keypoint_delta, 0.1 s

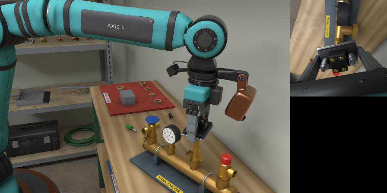R 130 311 541, 0 100 0, 49 0 87, 84. Camera 494, 0 39 92, 100 0 0

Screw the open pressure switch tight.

R499501500471499547531499453
